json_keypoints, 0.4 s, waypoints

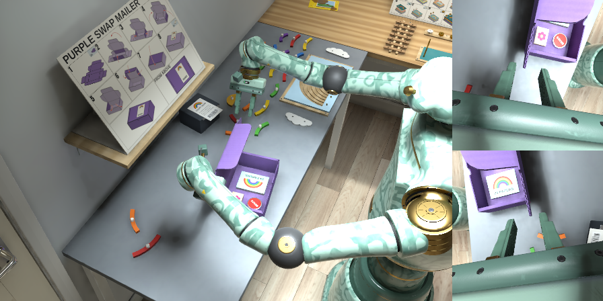R 617 -200 204, -1 45 -89, 100 0 0, 36. L 613 148 203, 0 -45 -89, -100 -1 1, 36. Base. Camera 307 901 1272, 22 -63 -74, -95 -31 -1
{"right": {"points": [617.3, -254.6, 311.1, 588.6, -200.3, 204.2, 644.6, -200.1, 204.0]}, "left": {"points": [613.0, 202.6, 310.3, 584.6, 147.8, 203.7, 640.6, 148.4, 203.2]}, "base": [0.0, 0.0, 0.000]}

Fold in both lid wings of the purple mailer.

{"right": {"points": [620.8, -233.9, 274.7, 589.8, -179.3, 168.7, 645.7, -179.9, 166.8]}, "left": {"points": [615.8, 182.7, 275.0, 585.8, 127.8, 168.8, 641.7, 129.5, 166.9]}, "base": [0.1, 0.2, 0.000]}
